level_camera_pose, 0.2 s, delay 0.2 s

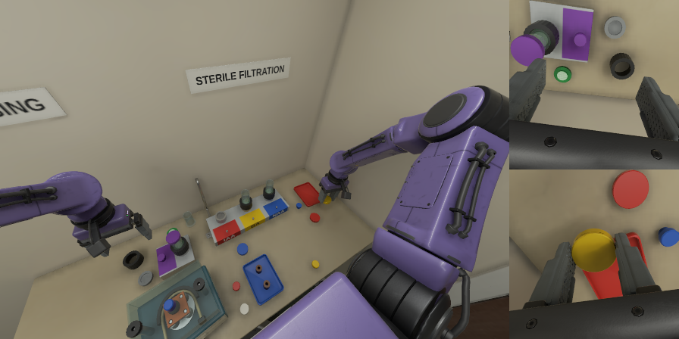R 317 605 456, 0 100 0, -98 0 -22, 43. L -349 463 202, 0 100 0, -90 0 -43, 94. Base. Camera 696, 0 69 73, 100 0 0
R579651364500600500402500478043 L413616301500600500410500457094 B500500500

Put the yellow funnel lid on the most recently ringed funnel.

R551641354500600500407500464039
